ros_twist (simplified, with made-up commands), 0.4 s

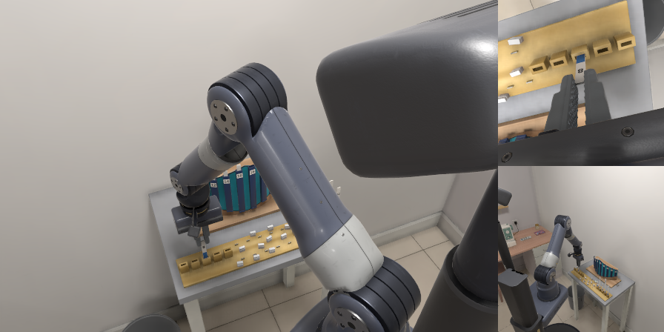R 513 5 103, 0 0 -100, 42 91 0, 10. Base. Camera -66 370 976, 53 -50 -68, -71 -70 -4

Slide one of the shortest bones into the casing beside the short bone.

twist: {linear: {x: 0.033, y: -0.015, z: 0.124}, angular: {x: 0.00, y: 0.00, z: -0.22}}
gripper: {position: 0.000}
cmd_vel: {linear: {x: 0.000, y: 0.000}, angular: {z: 0.000}}
